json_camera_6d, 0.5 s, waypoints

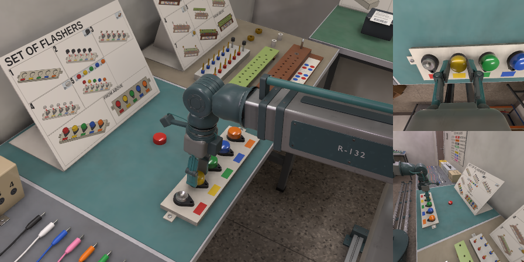R 3 103 1030, -6 77 63, 50 -52 69, 39. Camera 771, 6 -77 -63
{"arm": {"position": [0.003, 0.103, 1.030], "rotation": [-0.861, -0.362, 0.357, 0.504, -0.521, 0.689], "gripper": 0.039}}

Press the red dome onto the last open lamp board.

{"arm": {"position": [0.003, 0.094, 1.025], "rotation": [-0.861, -0.363, 0.356, 0.504, -0.521, 0.689], "gripper": 0.049}}
